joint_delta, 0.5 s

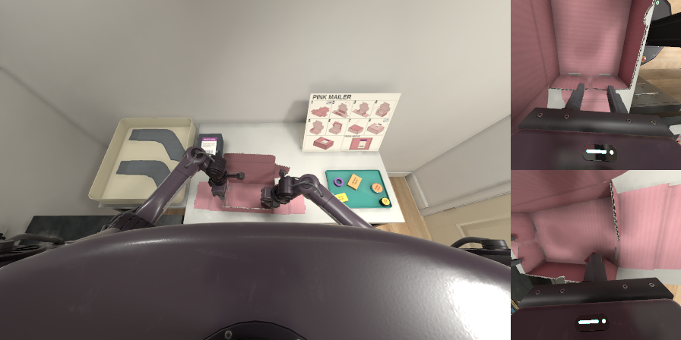R joints 6 23 -40 84 -46 -46 90, 363 -52 59, 8 30 -95, -7 -95 -31, 0. L joints 17 17 -31 70 -75 -65 3, 398 142 77, -10 1 -100, -99 8 10, 43. Torso joints 945. Base. Head 0 63. Camera 114 -1 856, 45 0 -89, 0 -100 0

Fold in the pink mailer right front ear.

R469508501581473453549501 L501501489486525511480503 B500500500 E501500
